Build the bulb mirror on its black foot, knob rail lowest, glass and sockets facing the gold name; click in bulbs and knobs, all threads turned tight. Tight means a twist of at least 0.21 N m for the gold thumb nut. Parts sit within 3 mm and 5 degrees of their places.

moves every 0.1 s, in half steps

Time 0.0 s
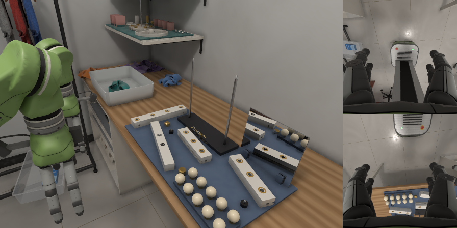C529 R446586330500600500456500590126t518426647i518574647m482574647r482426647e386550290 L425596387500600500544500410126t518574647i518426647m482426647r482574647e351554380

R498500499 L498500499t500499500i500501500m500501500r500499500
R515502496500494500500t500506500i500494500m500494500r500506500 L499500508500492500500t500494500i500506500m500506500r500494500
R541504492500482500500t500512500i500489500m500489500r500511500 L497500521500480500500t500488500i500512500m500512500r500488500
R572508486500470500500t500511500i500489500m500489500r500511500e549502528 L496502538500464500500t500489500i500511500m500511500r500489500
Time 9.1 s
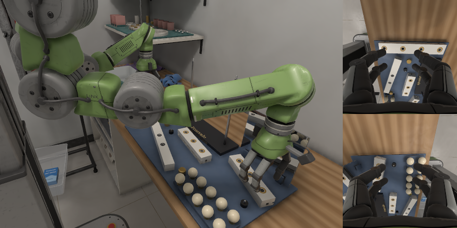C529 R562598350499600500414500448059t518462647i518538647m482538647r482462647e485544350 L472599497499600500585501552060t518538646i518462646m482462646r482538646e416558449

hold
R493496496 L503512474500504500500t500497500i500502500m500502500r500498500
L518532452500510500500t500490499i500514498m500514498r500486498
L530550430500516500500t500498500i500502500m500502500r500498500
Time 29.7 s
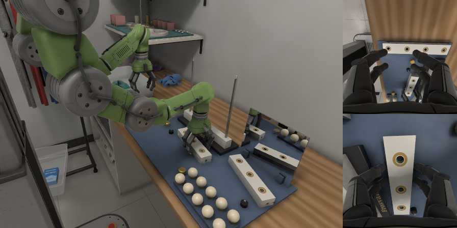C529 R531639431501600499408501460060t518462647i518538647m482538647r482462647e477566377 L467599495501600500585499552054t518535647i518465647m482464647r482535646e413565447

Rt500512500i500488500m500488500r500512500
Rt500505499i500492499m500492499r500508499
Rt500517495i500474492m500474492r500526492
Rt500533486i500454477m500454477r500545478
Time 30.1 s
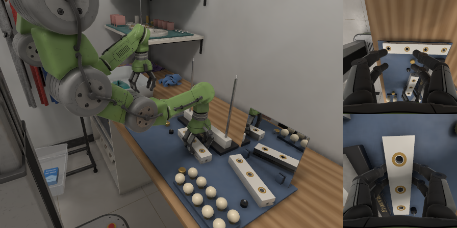C529 R531639431501600499408501460045t518470646i518531647m482531646r482470646e477566377 L467599495501600500585499552054t518535647i518465647m482464647r482535646e413565447

Rt500542478i500444464m500444465r500555465
Ri500445465
hold
hold
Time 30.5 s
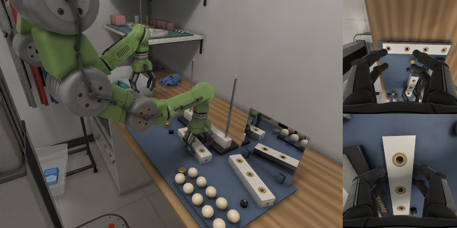C529 R531639431501600499408501460042t518471645i518530646m482530646r482471645e477566377 L467599495501600500585500552054t518535647i518465647m482464647r482535646e413565447

R498472499t500540480r500554467
R497444501500498500500
R496424511500490491500
R491412525499478481500
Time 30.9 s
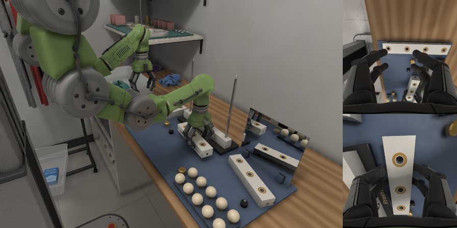C529 R531630432504600499410503457042t518471645i518530646m482530646r482471645e475564376 L468599495501600500585500552054t518535647i518465647m482464647r482535646e413565447

R487402539497466469500
R485396551495458460500
R485396556494456458500
R485396556494456458500
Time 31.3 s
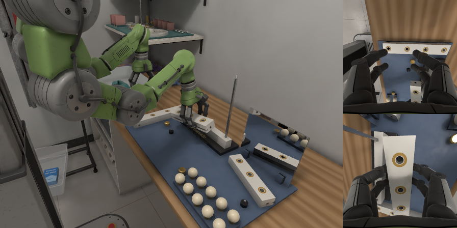C529 R529608442531595501429524433042t518471645i518530646m482530646r482471645e468561377 L467599495501600500585500552054t518535647i518465647m482464647r482535646e413565447

R485396556493456455500
R485396556493456455500
R485396556493458455500
R485394556491458454500
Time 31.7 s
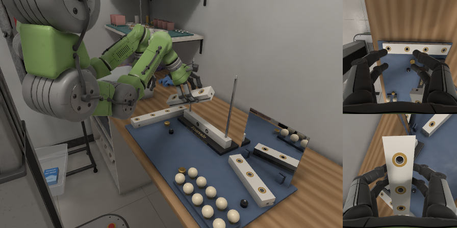C529 R527585455559580511466537414042t518471645i518530646m482530646r482471645e463558379 L467599495501600500585500552054t518535647i518465647m482464647r482535646e413565447

R485394556490460453500
R485392556491462451500
R486392554490464448500
R486394554490466448500
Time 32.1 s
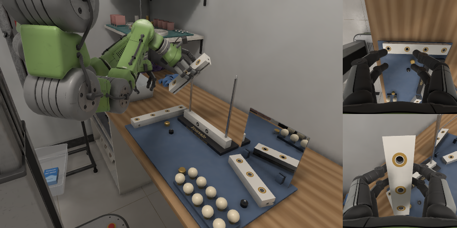C529 R524561468579555526506535406042t518471645i518530646m482530646r482471645e458556382 L467599495501600500585500552054t518535647i518465647m482464647r482535646e413565447

R487394555492468449500
R487394555492472449500
R487394555490474448500
R489396556490476448500
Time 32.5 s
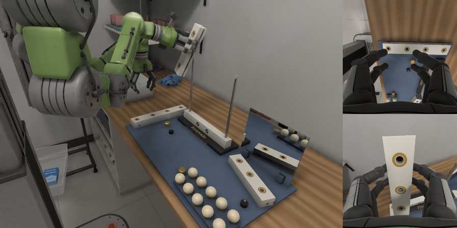C529 R522538481588526540537518409042t518471645i518530646m482530646r482471645e457554387 L467599495501600500585499552054t518535647i518465647m482464647r482535646e413565447

R490400554492478449500
R497412551494480453500
R512460539496488470500
R527504525500496488500
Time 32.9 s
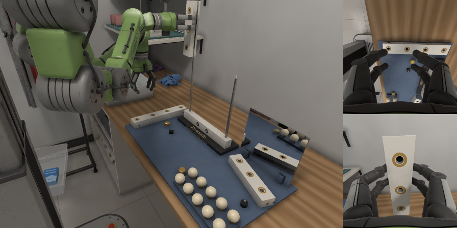C529 R522520493586501551551499414042t518471645i518530646m482530646r482471645e457552392 L467599495501600500585499552054t518535647i518465647m482464647r482535646e413565447

R524518511
hold
hold
hold
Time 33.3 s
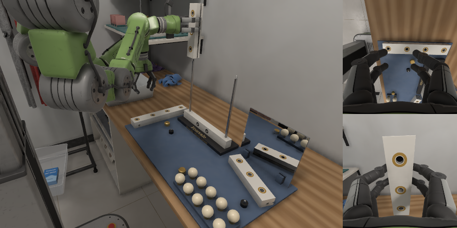C529 R525523495586500551551499414042t518471645i518530646m482530646r482471645e459553392 L467599495501600500585500552054t518535647i518465647m482464647r482535646e413565447

hold
hold
hold
hold
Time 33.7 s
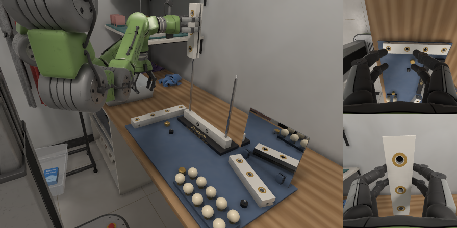C529 R525523495586500551551499414042t518471645i518530646m482530646r482471645e459553392 L467599495501600500585499552054t518535647i518465647m482464647r482535646e413565447

hold
R498500495
R499504493503498499500
R501508494
